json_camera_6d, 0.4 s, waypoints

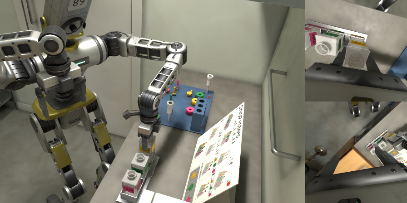R -262 11 822, -5 80 60, 74 -37 55, 110. L -20 163 1098, -4 80 59, 31 -55 77, 54. Base. Camera 920, 5 -80 -60
{"right": {"position": [-0.262, 0.011, 0.822], "rotation": [-0.666, -0.475, 0.575, 0.745, -0.372, 0.554], "gripper": 0.110}, "left": {"position": [-0.020, 0.163, 1.098], "rotation": [-0.949, -0.219, 0.227, 0.312, -0.553, 0.773], "gripper": 0.054}, "base": [0.000, 0.000, 0.000]}

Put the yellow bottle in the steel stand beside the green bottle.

{"right": {"position": [-0.262, 0.010, 0.822], "rotation": [-0.666, -0.475, 0.575, 0.745, -0.372, 0.554], "gripper": 0.110}, "left": {"position": [-0.019, 0.167, 1.099], "rotation": [-0.949, -0.223, 0.224, 0.313, -0.558, 0.769], "gripper": 0.049}, "base": [0.000, 0.000, 0.000]}
